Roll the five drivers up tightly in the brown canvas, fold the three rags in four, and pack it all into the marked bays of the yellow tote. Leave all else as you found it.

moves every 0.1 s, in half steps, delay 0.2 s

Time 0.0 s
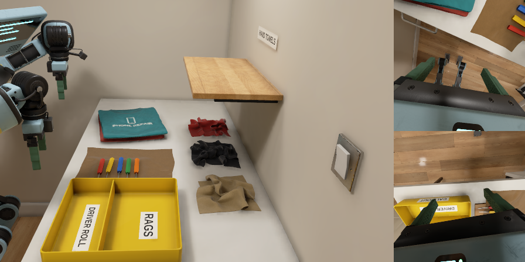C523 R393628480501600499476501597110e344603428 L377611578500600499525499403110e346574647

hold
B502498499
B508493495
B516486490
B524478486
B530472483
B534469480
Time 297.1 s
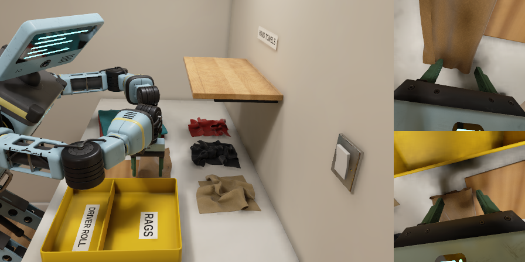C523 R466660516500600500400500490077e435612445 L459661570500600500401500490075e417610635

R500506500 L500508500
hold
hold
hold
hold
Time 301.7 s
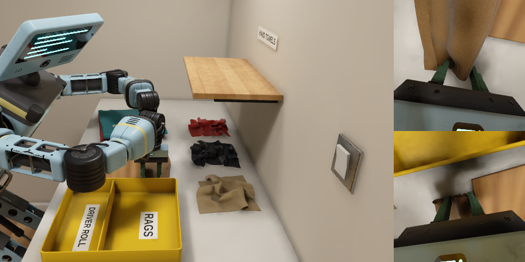C523 R469665516500600500401500489040e435614446 L459665570500600500401500490049e417613635

hold
hold
L500506500
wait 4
L500504500
hold
hold
R498504499
L500506500
R500506500
hold
hold
L500504500
hold
hold
L500506500
R500504500
hold
R500506500
L500504500
hold
hold
L500506500
R500504500
hold
R500506500
L500504500
hold
hold
L500506500
R500504500
hold
R500506500
L499504502
R498506499500500500494 L500504500500502500493
hold
R497504500 L500506500500500503500
hold
R500506500
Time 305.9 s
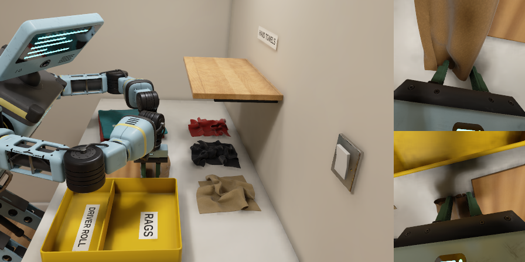C523 R469665516501600500401501489034e435614446 L459665570501600500400501490049e417613635

L499504502
R500506500500500503494 L499504502500500500493
L500506500
R498506499
hold
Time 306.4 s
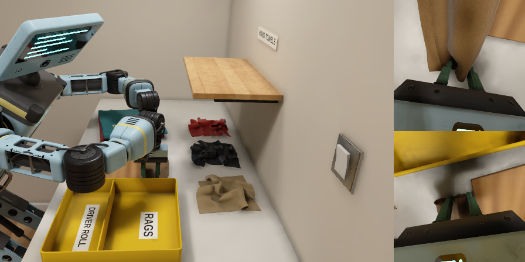C523 R469665516500600500401500489034e435615446 L459665570500600500400500490035e417613635

hold
hold
L500504500
hold
hold
L500506500
hold
hold
hold
L500504500
hold
hold
L500506500
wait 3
L500504500
hold
hold
L500506500
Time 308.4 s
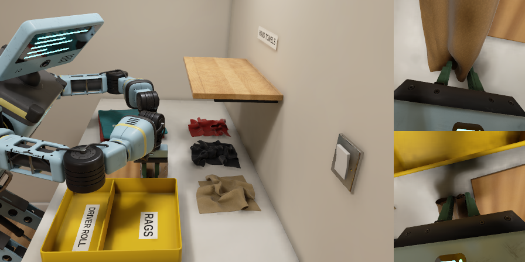C523 R468665516500600501401500489028e435615446 L459665570501600500401501490035e417613635

hold
hold
hold
L500504500
hold
hold
L500506500
hold
hold
hold
L500504500
hold
hold
L500506500
hold
hold
hold
L500504500
hold
hold
L500506500
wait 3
L500504500
hold
R498504499500500500495 L502506501500500503493
R497506500
R498506499499500502500
R498504499499500502497
R500506500 L497504500
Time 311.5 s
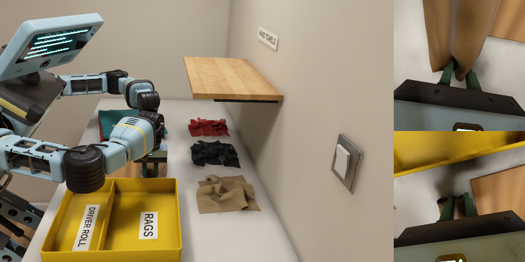C523 R468665516500600501401500489023e435615446 L459665570500600500401500490028e417613635

R500506500
L500506500500500500500
hold
hold
R500506500499500502503
hold
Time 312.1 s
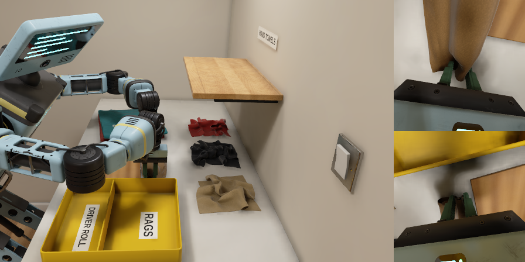C523 R468665516500600500401500489020e435615446 L459665570500600500401500490028e417613635

hold
R500504500500500500497 L500504500
hold
R500506500
R500506500500500500509
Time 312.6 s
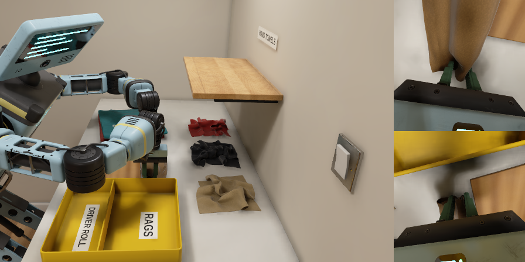C523 R468665516500600500401500489023e435615446 L459665570500600500401500490028e417613635

L500506500
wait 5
L500504500
hold
hold
L500506500
hold
hold
hold
L500504500
hold
hold
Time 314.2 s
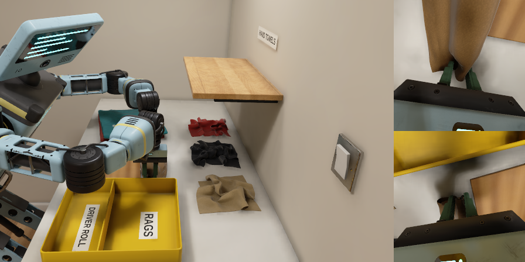C523 R468665516500600500401500489022e435615446 L459665570500600500401500490028e417613635

L500506500
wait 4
L500504500
hold
hold
L500506500
hold
hold
hold
L500504500
hold
hold
L500506500
hold
hold
R500504500499500502495 L500504500502500501493
R498504499
R498506499502500501494 L502506501
L499506502499500502500
R498506499499500502500 L499504502
hold
hold
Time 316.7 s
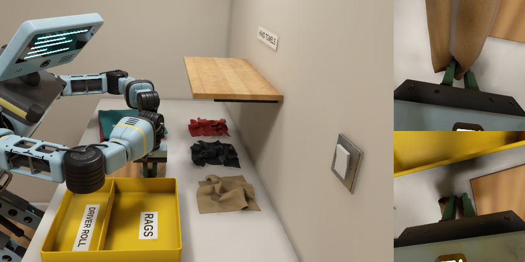C523 R468665516500600501401500489016e435615446 L459665570500600500401500490021e417613635

L500506500
hold
hold
hold
L499504502
hold
hold
hold
L502506501
hold
hold
L499504502
hold
L500506500
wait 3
L499504502
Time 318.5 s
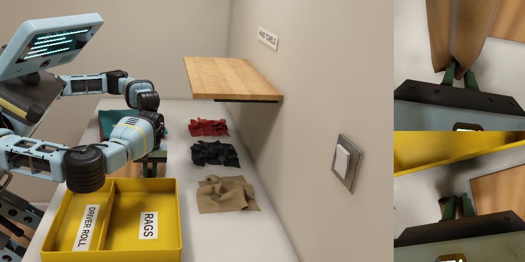C523 R468665516500600500401500489016e435615446 L459665570500600500401500490021e417613635

hold
hold
hold
R500504500 L500506500
hold
R500506500
hold
L500504500
hold
hold
hold
L500506500
hold
hold
hold
L500504500
hold
hold
hold
L500506500
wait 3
L499504502
hold
R498506499500500500495 L502506501500500500492
hold
L499504502
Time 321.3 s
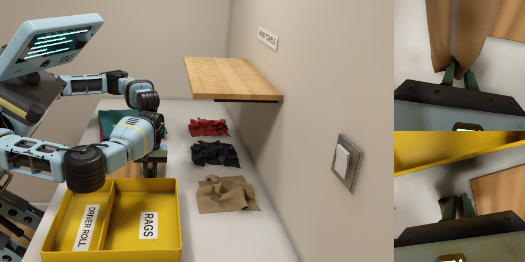C523 R468665516500600500401500489014e435615446 L459665570500600500401500490021e417613635

hold
R498504499499500502496 L499506502502500501495
hold
R498506499 L502504501
hold
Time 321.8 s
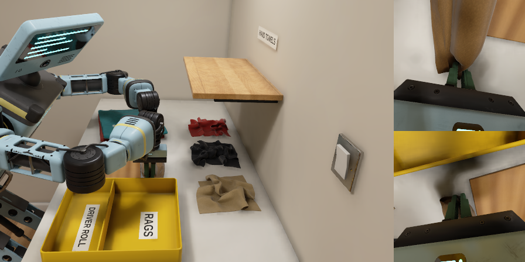C523 R468665516500600500401500489007e435615446 L459665570500600500400500490010e417613635

hold
L499506502
L499506502500500500495
L500506503500500500495
R497506497 L500506503502500501495
L500504503
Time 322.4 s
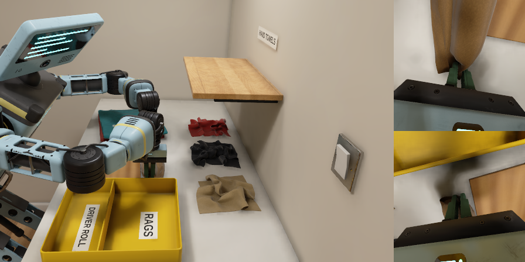C523 R468665516500600500401500490007e435615446 L459665570501600500400501490007e417613635

hold
hold
L500506500
hold
L500506503
L500504503
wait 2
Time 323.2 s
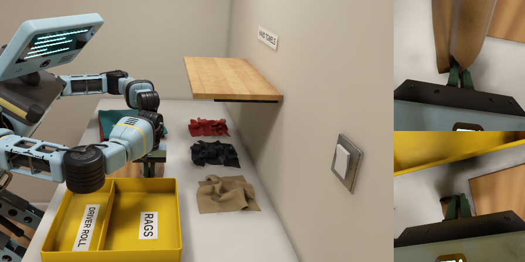C523 R467665516500600500401500489007e435615446 L459665570500600500400500490007e417613634

L500506503
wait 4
L500504503
hold
hold
hold
L499506502
hold
hold
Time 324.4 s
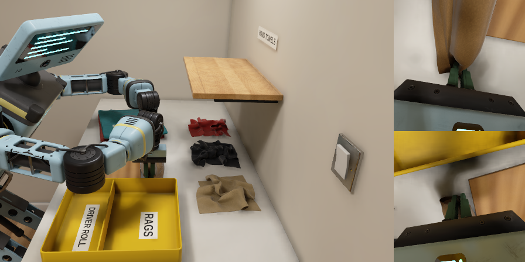C523 R467665516500600500401500489007e435615446 L459665570500600500400500490007e417613635

hold
hold
L500504503
hold
L502506501
hold
hold
L500504503
hold
hold
hold
L500506503
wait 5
L500504503
hold
hold
L502506501
hold
hold
L499504502
hold
L500506503
hold
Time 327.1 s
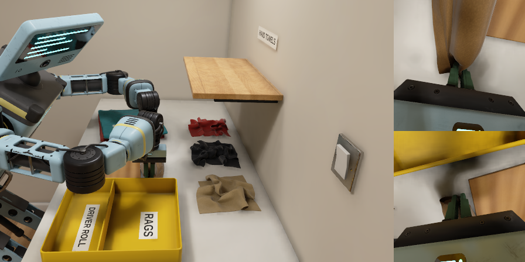C523 R467665516500600500401500489007e435615446 L459665570500600500400500490007e417613634

hold
hold
L500504503
hold
hold
R501504498 L502502501
R501502498 L502500501
R500502497500500500495
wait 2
R501502498
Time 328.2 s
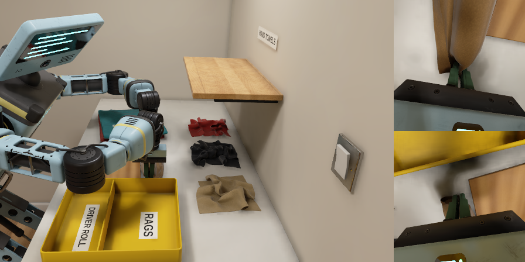C523 R467665516500600501401500489004e435615446 L459665570500600500400500490007e417613634

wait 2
R500498500 L499498502
R498494499 L499494502
R498488499 L500490500
R498484499 L501488498
R497482500 L501486498
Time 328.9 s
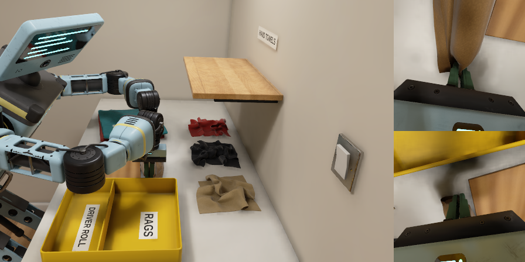C523 R467665516500600500401500490004e435615446 L459664570500600500400500490007e417613635

R497482500497500500500 L500486500499500502500
R499482502 L498484499
R499482502 L500484500
R499482502 L500484500
R498482499 L500484500
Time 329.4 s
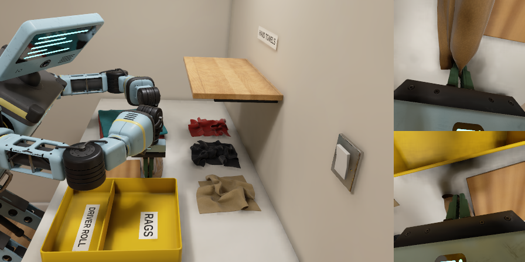C523 R467660516500600499401500490004e435612446 L459661570499600500400499490006e417612634

R500482500 L500484500
R499482502 L500484500
R499482502 L500484500
R498482499 L500484500
R498482499 L500484500
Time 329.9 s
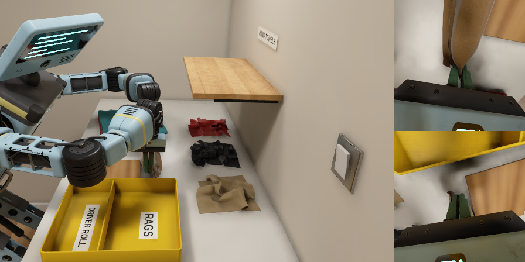C523 R466655516500600499401500490004e435610446 L459656570499600500400499490006e418610634

R500482500 L500484500
R500486500 L500486500
R500490500 L500490500
hold
R500498500 L499498502
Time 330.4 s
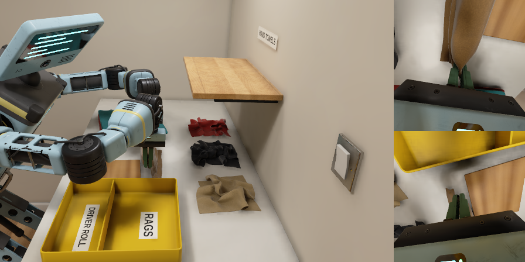C523 R466651516500600499401500490004e435608447 L459652570499600500400499490006e418608634

hold
hold
hold
R497490500 L500490500
R496480499 L500480500500498497500
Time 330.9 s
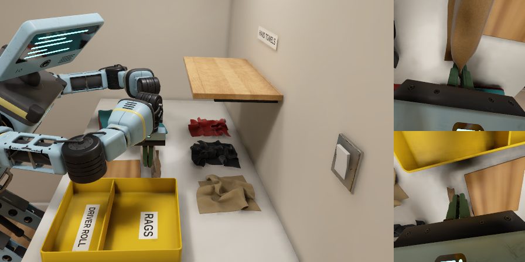C523 R466650516500600499401500490004e435608447 L459652570499600500400499490006e418608634

R493470499 L494470500
R489464498e497478495 L492466501e496476502
R484466497503498500500e494476489 L487466499
R480472496e495486490 L480472498
R471476496500500500500e495488490 L472476499
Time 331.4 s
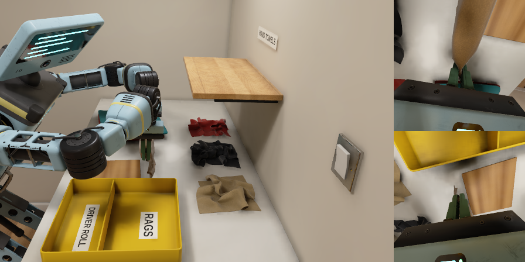C523 R464643516500600500401500490004e435605447 L458645570501600500401501489006e417604634

R464480495e493488486 L463480500
R460482494e492478485 L459482498
R457486494e487474481 L457486497
R459492496e489476485 L457492497
R461496495e492490485 L460496497
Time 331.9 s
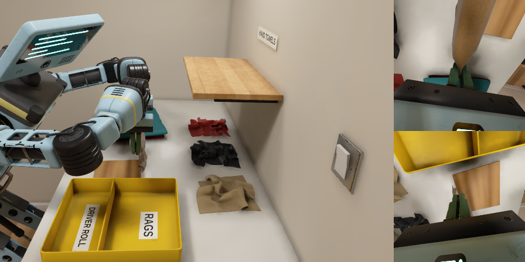C523 R455638515500600500401500489004e433600443 L449639569501600500401501489006e415601637

R461498495e493498486 L462500498
R460498494 L463498497
R459498496 L460498497
R459498496 L460496497
R459500496 L460500497
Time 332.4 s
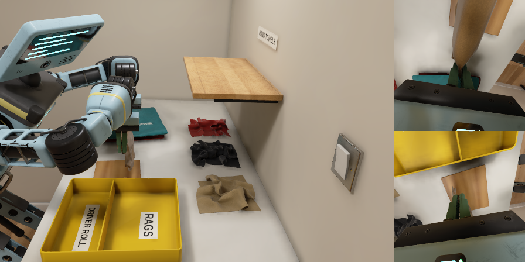C523 R445637513500600500401500489004e431597439 L438638568501600500401501489006e414600639

R460500494 L460500497
R459498496 L460500497
R459498496 L460498497
R459500496 L459500496
R459500496 L459500496e497490500
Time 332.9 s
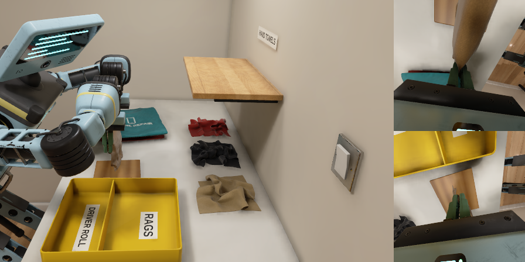C523 R433636512500600501401500489004e430597436 L427638567501600500401501489006e413600641

R461500495 L460500497e496488502
R460500497 L459500498
R459500496499500502500 L459502498
R460500494 L460500497
R460502494e496488499 L460500497
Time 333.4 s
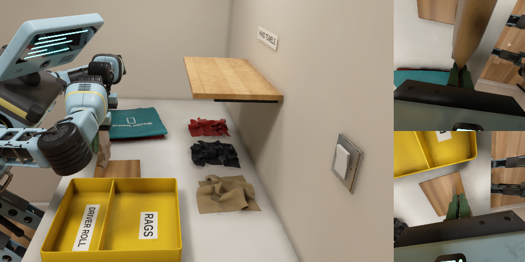C523 R422636511500600501401500490004e429595435 L416638566501600500401501489007e412598642

R461502495 L461500495
R460500497 L460502497
R460502497 L460502497
R469500496 L469500499
R477500496 L477500499
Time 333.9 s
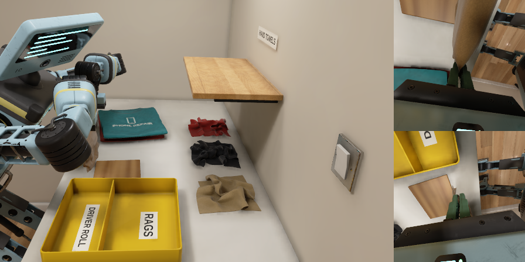C523 R411637510500600500401500490004e428593435 L405639564500600500401500489007e412596641

R489500498
L497500500
R500500500
hold
hold
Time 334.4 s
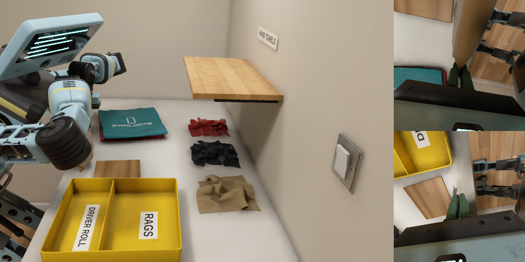C523 R407637509500600500401500490004e428592435 L401639564500600499401500489006e412595640

hold
hold
R493500499499500502500 L494500500500500503500
R487502499498500506500 L487500499500500506500
R480504498499500510500 L479502497499500510500
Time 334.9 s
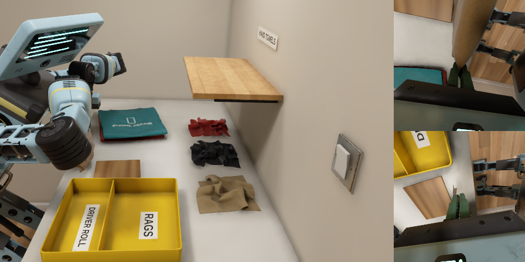C523 R407637509499600500401499490004e428592435 L401639564500600500401500489006e412595640

R474508496498500514500 L473504498499500513500
R474508496498500514500 L472506499501500514500
R476510497498500514500 L474508499500500516500
R476512497499500513500 L474510499499500513500
R474514496498500511500 L474512499499500510500
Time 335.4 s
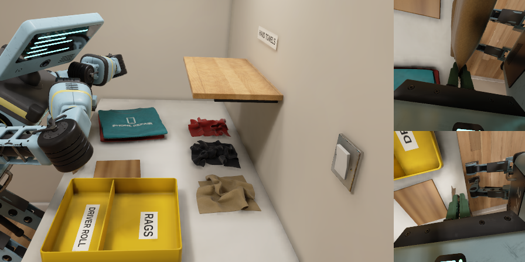C523 R401639509489599499401489490004e429594436 L395640563489599499401489489006e413597639

R477514496499500510500 L477512499499502510500
R483516498499500507500e503510497 L484514500499500510500
R497518500e500506500 L497518500500500503500e499506502
R509520502500500497500 L507518501500500497500
R514520502501500493500 L514518502501500493500
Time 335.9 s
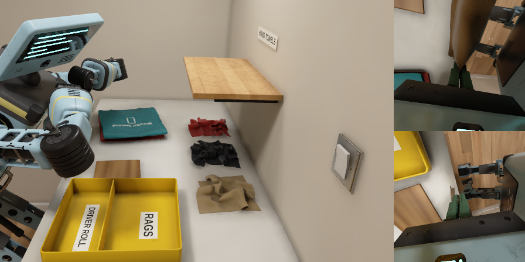C523 R396643508481598498402480490004e430597436 L389644563480598498403480490005e414601639

R518520500501500493500 L520518502499500492500
R520518502501500493500 L521518503501500490490
R520516502501500490500 L521516503501500490500
R520516502501498490500 L520516502501500490500
R523516501501498490500 L520516502501500490500
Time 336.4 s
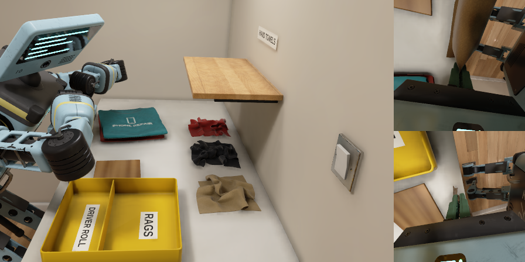C523 R400648509486599498401486490004e430599436 L394649563487599499401487490004e414602640

R523516501501500490500 L521516503501500490500
R523516501501500490500 L523516504501500490500
R523514501501500490500 L521514503501500490500
R521514500501500490500 L521514503501500490500
R520514502501500493500 L521516503501500493500
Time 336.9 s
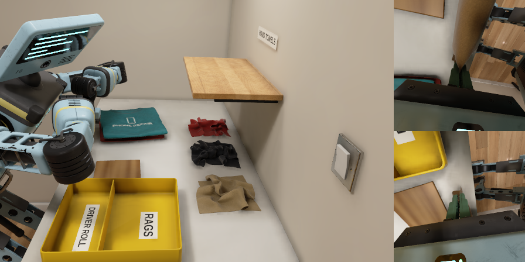C523 R406653509496600499401496489004e430601436 L400653564496600500401496490004e414604640

R518516500 L520518502
R516518500 L516518500501500498500
R513518501 L511518499
R507520501 L507520501
R502522501e500504503 L503520503
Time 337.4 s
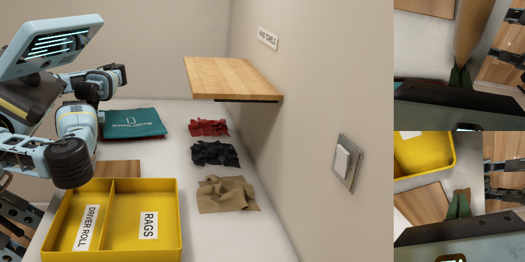C523 R411657509500600500401500489004e430604435 L405658564500600500401500490004e414607641

R500518500e500506500 L502518501
R502514501e500504503 L500512500
Re500502503 L500506500
R500502500 L500502500
hold
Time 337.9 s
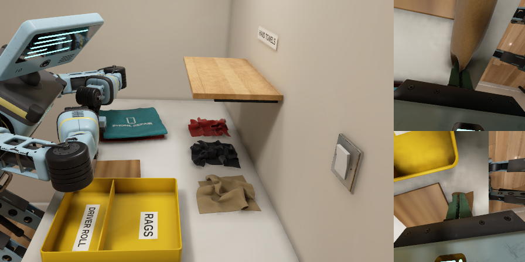C523 R412662510500600500401500489004e430607435 L405662565500600500401500490004e414610641

hold
hold
R500504500 L500502500
R500508500498502499500 L500506500
R500510500 L500508500499500502500
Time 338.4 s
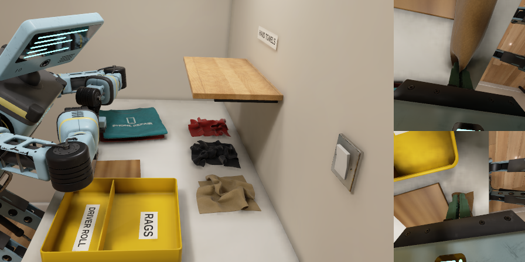C523 R412662510500600500401500489004e430607435 L405662565500600500401500490004e414610641

R500508500 L500508500
hold
hold
hold
L500500500
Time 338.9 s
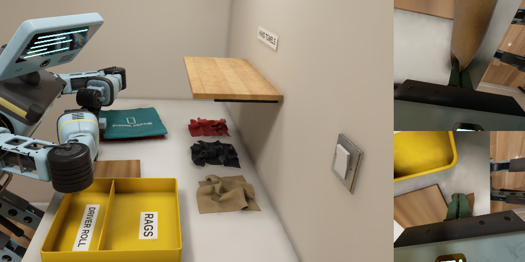C523 R412664510500600499400500490004e431608435 L405664564500600500401500490004e413611641

hold
hold
hold
L500500500
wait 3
R501502498500500500510 L500504500500500500510
R501502498500500500520 L500506503500500500520
R500502500502498501500
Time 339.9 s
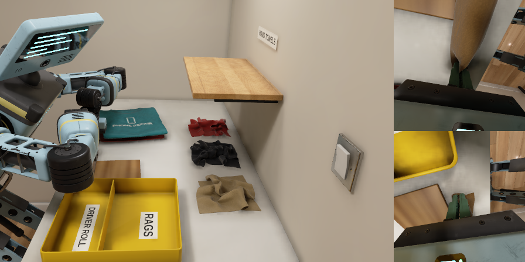C523 R412664510500600499400500490005e431608435 L405663564500600500401500490004e414611641

R500500500 L500502503501498498500
L500502500
hold
L500500500
hold
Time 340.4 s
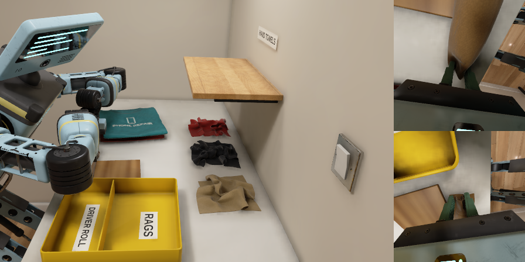C523 R412664509500600500401500489024e430608434 L405664565500600500401500489024e414611641

hold
R500492494 L500492506500502500500
R499482489501500498505 L499480513498502499503
R500468484 L498468520
R503458484498500499505 L500462527
R508458488 L505460531
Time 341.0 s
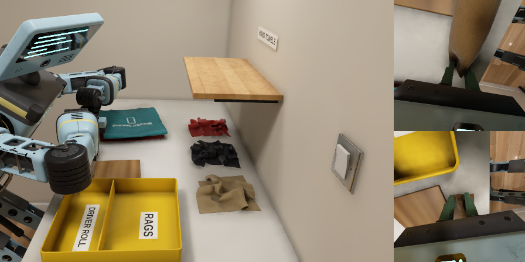C523 R412662508500600501401500489029e430607433 L405662566501600500401501490027e413610643

R512462495500502500505 L509462529
R517476499 L513470522
R521490503500500500506 L518476516
R529498507 L522482514500500503500
R535498512499500502506 L528484514
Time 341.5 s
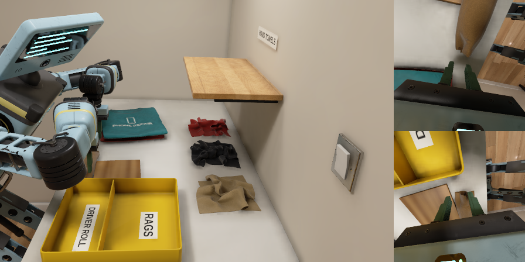C523 R414652506501600500400501490039e427602430 L407652573501600500401501490027e407605650

R542498516 L535484512
R548498521500500500506e510496516 L540486512
R555500525 L546490508
R558500527501500498503 L549492508
R550500525 L542496507
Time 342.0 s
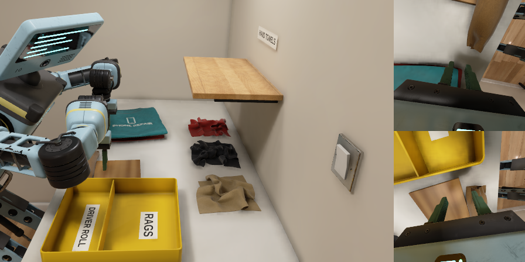C523 R425652510500600500401500490057e429602433 L415648577500600500401500490027e404604653

R538498520 L531498504e501496498
R521498513 L516500500e500494500
L506500500
hold
hold
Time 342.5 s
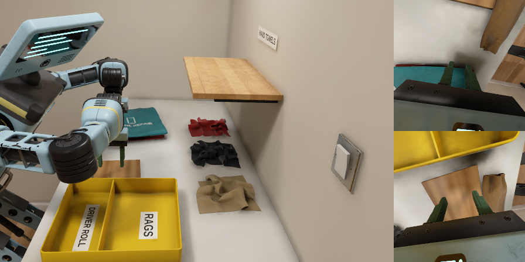C523 R436651515500600500400500490060e432603439 L425647578500600500401500490027e405604652

B501500500
B508499499
B518497499
B522496499
B516497499
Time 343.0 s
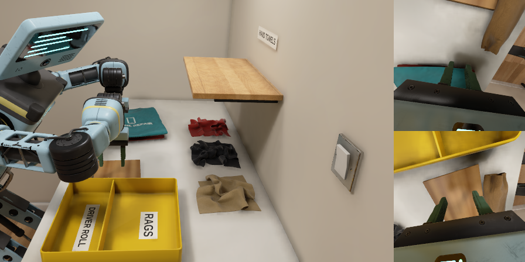C523 R437651515501600500400501490060e433602438 L426646578500600500400500490027e406604652

R498500499
hold
hold
hold
hold
